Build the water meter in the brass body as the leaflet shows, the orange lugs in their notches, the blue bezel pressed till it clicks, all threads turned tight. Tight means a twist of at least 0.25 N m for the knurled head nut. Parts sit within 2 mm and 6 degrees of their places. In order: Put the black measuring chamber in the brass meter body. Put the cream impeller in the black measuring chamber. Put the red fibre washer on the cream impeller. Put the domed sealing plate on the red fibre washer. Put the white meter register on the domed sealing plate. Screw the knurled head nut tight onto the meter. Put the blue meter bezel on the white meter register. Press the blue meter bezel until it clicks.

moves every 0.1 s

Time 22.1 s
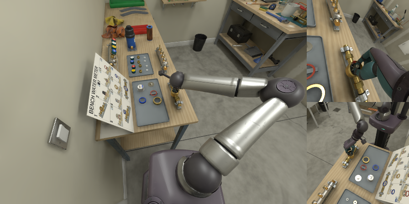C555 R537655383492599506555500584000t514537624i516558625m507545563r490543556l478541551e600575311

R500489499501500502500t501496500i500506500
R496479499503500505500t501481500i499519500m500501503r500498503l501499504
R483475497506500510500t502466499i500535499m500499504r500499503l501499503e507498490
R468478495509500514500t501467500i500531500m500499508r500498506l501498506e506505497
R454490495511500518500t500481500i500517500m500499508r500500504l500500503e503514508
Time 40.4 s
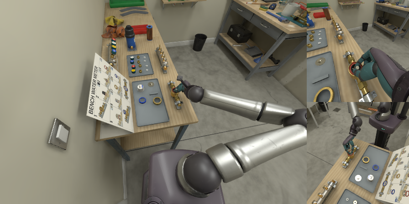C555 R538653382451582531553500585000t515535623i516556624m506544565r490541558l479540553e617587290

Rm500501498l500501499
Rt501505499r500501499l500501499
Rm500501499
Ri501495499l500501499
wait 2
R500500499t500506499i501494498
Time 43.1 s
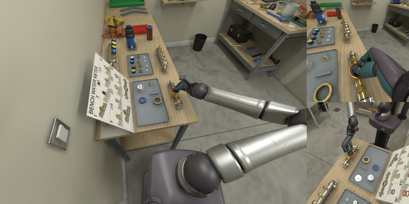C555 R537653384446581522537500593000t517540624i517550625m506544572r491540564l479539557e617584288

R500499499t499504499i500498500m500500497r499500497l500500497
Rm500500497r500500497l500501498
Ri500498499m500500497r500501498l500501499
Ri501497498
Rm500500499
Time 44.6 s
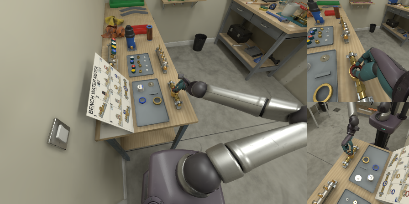C555 R537651384450584522540500592008t515531624i515563625m507544573r490541563l478539558e614579289

R498496499496505491500
R498496498496505492500r500500502
R498497498497504493500
R499497498497504494500r500500501
R499497499497504494500
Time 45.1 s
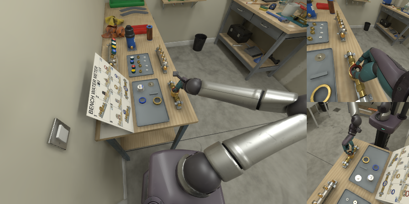C555 R537650383460590520546500589011t515528624i515565625m507544574r490541566l479539559e609572293

R499497499497504494500
R499497499497504494500
R498497499497503494500
R499498499497503494500e490493509
R499498499497503494500
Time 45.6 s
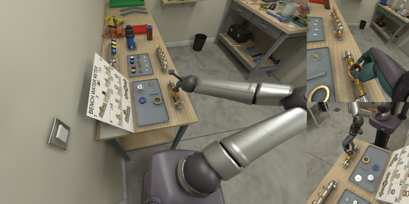C555 R537650383469593518550500587011t515528624i515565625m507544574r490541566l479539559e604567297

R499498499497504495500
R499497499497504495500
R499498498496504495500
R499497498496503494500
R499498498496503494500
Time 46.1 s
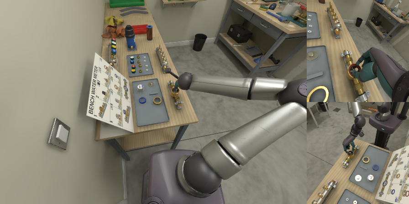C555 R537649383476596515554500584011t515528624i515565625m507544574r490541566l479539559e599565300

R499498499497504494500
R499498499497504495500
R499498499497504495500
R499498498496503495500
R499498498496503495500
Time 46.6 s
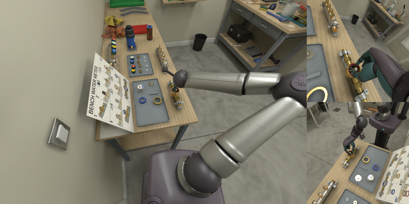C555 R537649383484598512558500581011t515528624i515565625m507544574r490541566l479539559e595562303

R500498498497503496500
R500498499
hold
hold
hold
R502504499t500504499i500497499
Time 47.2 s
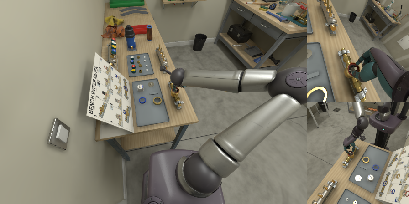C555 R537648382488599509561500580011t515528624i515565625m507544574r490541566l479539559e592561305

R503509498t501511497i502490497m500500498r500500498l500501498
R503513498t501505499i501496499m499500500r499500500l500501500
R502514498t501510497i501491497m500500498r500500498l500500498
Rt501516494i502485494m500500497r500500497l500500497
Rt501514495i502487495
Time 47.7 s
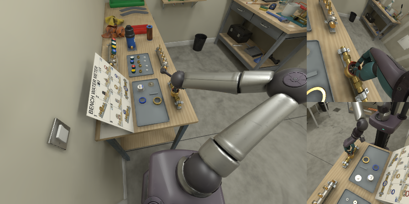C555 R538652382488599510561500580000t516539622i517556622m506544571r490541563l479539557e593562306

R500504498t500504499i500496499m500500497r500500497l501501498
R500504498t499497501i499503501m500500497r500500497l501501498
Ri499503502m500500497l500501498
Rm500500497r500501498
Rt500498501
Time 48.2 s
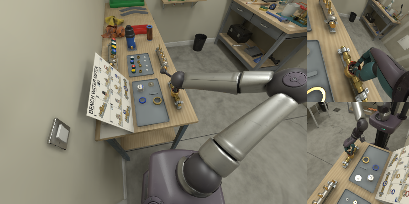C555 R538653382488599509561500580001t516536622i516559624m507544566r490541559l478541554e593562306

Rt500502500i500497499m500501500
Rt500504500i501495499m500500501
Rt500506499i501494498
Rt500507498i501493498m500500499
Rt500508497i501491497r499501499l500500499
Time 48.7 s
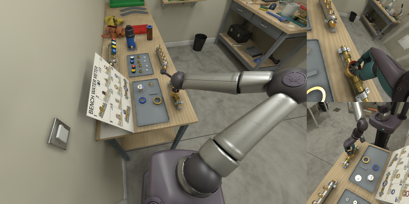C555 R538653382488599509561500580000t516536623i516558624m507544566r490542559l479541554e593563307

Rt501509497i502490497m500501498
Rt501510497i502489496r500501498l500501498
Rm500500498
R499499500m500500498r500501498
R498499501
R497500501
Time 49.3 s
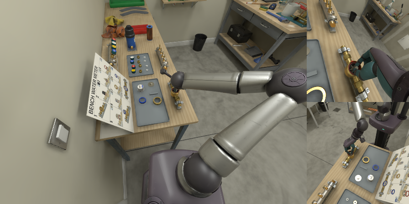C555 R538653382488599509561500580000t516536623i516557624m507545563r490543556l478542551e593563307

R497500501
R497502500
R498503500
hold
R500503499
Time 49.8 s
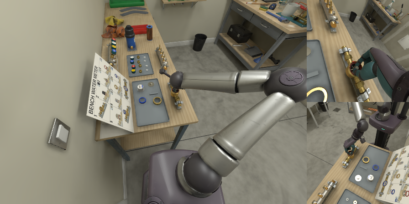C555 R537653383488599509561500580000t515536623i516557624m507545563r490543556l478542551e592563308

R500503499
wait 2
Rt501506498i501495498
Rt499500500i500500501
R500501499t500498500i500502500
Rt500496500i500504500
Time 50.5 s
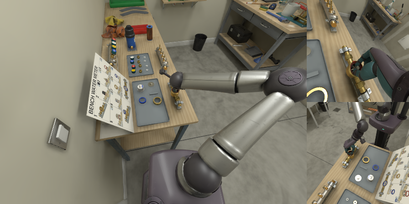C555 R537654383488599509561500580002t515535623i516559624m507545563r490543556l478542551e592563308

Rt500487500i499512500m500500502r500499502l500499501
Rt500478501i499522501m500500504r500500504l500500503
Rt500477501i499523501m500500506r500499504l500499504
Rt500475501i499524501m500500506
Rt500471501i498528501m499500506r500497504l501498504
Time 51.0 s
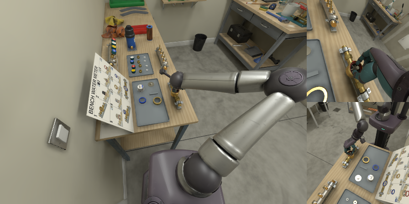C555 R537654383488599509560501580010t516530621i517565623m507545570r490542561l478540555e592563308

Rt500467502i498531501m499499505r500498504
Rt500464501i497535500r500499505l501499503
Rt500461501i497538499r500500502
Rt501462499i498538498r500500502l500500501
Rt502463498i497538497l500500501
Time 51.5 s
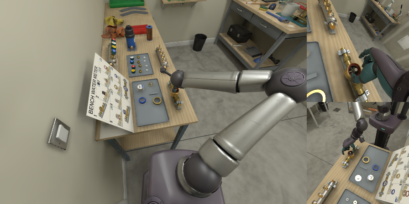C555 R538652384488599510561500579041t515517624i514602623m506544574r490540566l479539559e592563307

R496508495t501465496i500494501
R494506494i501480504
R493500493500500501500t502470496i501480503
R492491494502502502500t502473497i501489501e500498497
R485483497504505505500t502476497e499497498
